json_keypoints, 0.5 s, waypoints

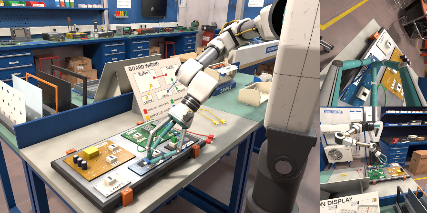R 364 -24 934, 38 58 -72, 92 -18 34, 7, tips 0 -14 197, -1 0 192, -12 7 198. Base. Camera 58 574 1377, 39 -85 -37, -91 -42 2
{"arm": {"points": [318.4, -93.3, 1020.3, 351.9, -21.6, 929.2, 376.5, -26.4, 938.3], "thumb": [0.0, -13.8, 197.4], "index": [-1.2, -0.5, 192.1], "middle": [-12.0, 7.5, 198.2]}, "base": [0.0, 0.0, 0.000]}

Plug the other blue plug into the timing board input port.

{"arm": {"points": [322.4, -101.3, 1049.1, 350.1, -25.0, 959.2, 380.2, -39.7, 962.2], "thumb": [0.0, 7.1, 189.4], "index": [-10.0, -5.5, 188.3], "middle": [14.1, -15.6, 183.2]}}
